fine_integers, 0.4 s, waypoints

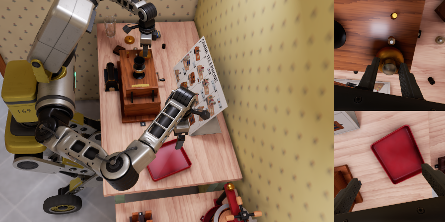R 460 -221 922, 0 0 -100, 0 -100 0, 110. L 403 229 891, 0 0 -100, 14 99 0, 35. Base. Camera 253 -725 1844, 17 54 -83, 98 -16 10
46018,-22085,92230,31414,4,8,11000,40316,22897,89123,-2217,-31337,48,3499,0,0,0

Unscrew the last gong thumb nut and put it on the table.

46016,-22112,92177,31415,-3,3,11000,40305,22881,89144,-11173,-29358,41,0,3,2,0
